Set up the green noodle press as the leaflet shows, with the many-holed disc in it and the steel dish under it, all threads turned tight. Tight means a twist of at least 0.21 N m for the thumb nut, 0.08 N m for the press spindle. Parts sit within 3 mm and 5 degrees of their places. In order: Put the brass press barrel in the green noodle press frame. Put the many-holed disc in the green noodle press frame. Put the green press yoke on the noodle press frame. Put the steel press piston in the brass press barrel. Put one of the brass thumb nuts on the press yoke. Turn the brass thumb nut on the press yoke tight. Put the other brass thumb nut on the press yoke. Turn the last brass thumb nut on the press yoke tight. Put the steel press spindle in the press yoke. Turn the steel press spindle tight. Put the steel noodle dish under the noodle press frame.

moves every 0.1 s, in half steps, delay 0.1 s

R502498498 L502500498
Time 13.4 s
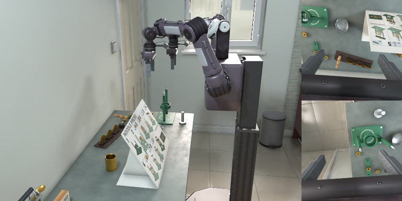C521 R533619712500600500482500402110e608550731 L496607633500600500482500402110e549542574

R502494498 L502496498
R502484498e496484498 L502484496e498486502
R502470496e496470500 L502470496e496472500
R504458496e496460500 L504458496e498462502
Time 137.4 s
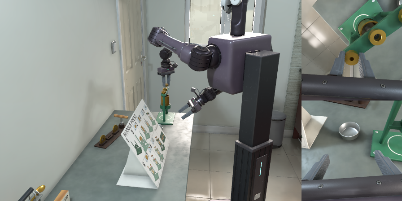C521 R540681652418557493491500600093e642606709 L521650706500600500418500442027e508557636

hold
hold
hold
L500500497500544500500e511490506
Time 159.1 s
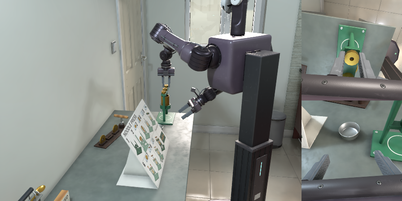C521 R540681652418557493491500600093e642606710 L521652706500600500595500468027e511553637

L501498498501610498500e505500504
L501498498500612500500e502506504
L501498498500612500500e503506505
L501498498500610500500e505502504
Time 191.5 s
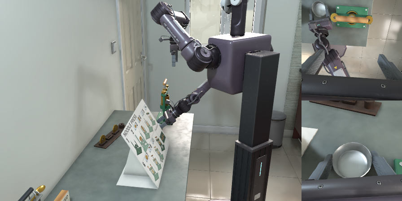C521 R501695647419558492490500600077e613618691 L534608689500600500520500598110e514526616

R517428501500502500500
R552436512500506500500
R589456520500510500500e561472552
R611476528500514500500
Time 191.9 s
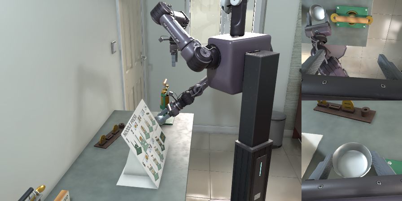C521 R511683650419558495494500600077e622612700 L534608689500600500520499598110e513525616

R617488533500514500500
R611500551500514500500 L504500498
R597510568500516500500
R572522589502516501500
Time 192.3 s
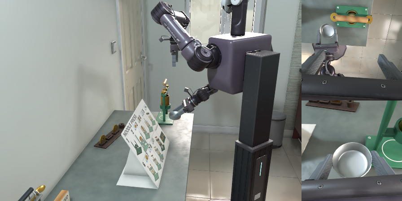C521 R535682661419558504506500600077e641608708 L534608689500600500520500598110e513525616

R546528602502516501500
R529530598500514500500
R520528583500510500500e523488506
R513518557502506501500
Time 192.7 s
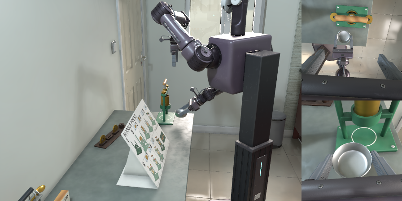C521 R542688682419558512516500599077e651605710 L534608689500600500520500598110e513525616

R506510533502504501500
R503506513
R502500501500502500500
hold
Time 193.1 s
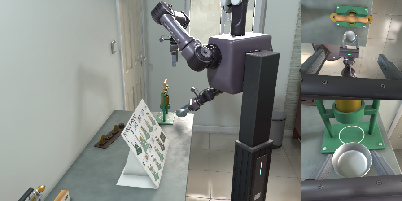C521 R543690687419557514518500598077e652605711 L534608689500600500520500598110e513525616

hold
hold
hold
R500500497
hold
R500498497
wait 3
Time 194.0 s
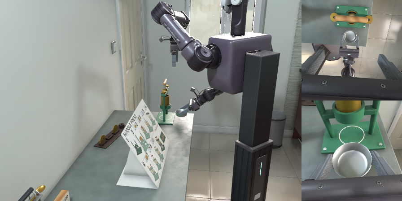C521 R543690687419557515518500598077e652605711 L534608689500600500520500598110e513525616

R490502500
R479506504
R464510507
R451512509
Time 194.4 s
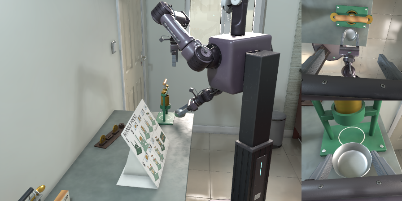C521 R538692688419557515518500598077e648606710 L535608689500600500520500598110e513525616

R447510508
R445504507
R448500507
R447500508
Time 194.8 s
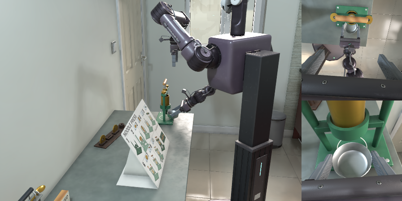C521 R526693690419557515518500598077e639609708 L534608689500600500520500598110e513525616

R450500508
R454500506
R472506503
R490508500
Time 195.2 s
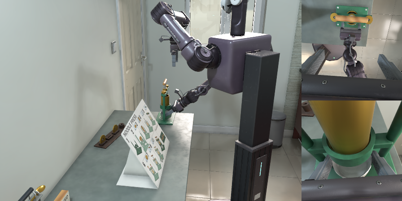C521 R516694692420558515518500598077e632611705 L534608689500600500520500598110e513525616

R500506500
hold
hold
hold
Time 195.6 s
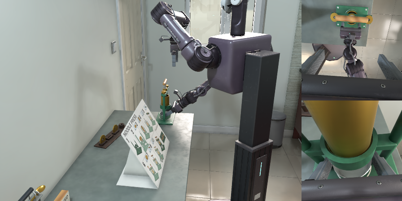C521 R516695692419557515518500598077e631611704 L534608689500600500520500598110e513525616

R504500498
R506500499
hold
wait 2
R501500498500498500510
